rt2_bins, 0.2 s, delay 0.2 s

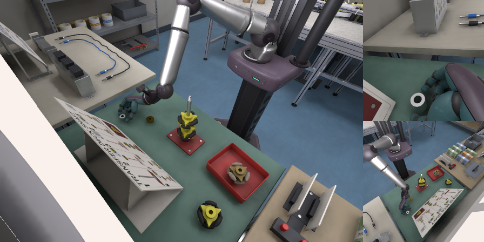R 680 -202 18, 70 9 -71, 13 -99 0, 27, tips 15 18 124, 15 75 125, 7 43 74, -10 40 66, -21 39 59. Camera 852 410 655, -44 -51 -74, -79 61 4

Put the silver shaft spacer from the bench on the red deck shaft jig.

0 128 128 128 128 128 128 202 128 128 128 128 130 128 128 128 128 128 128 128 127 128 128
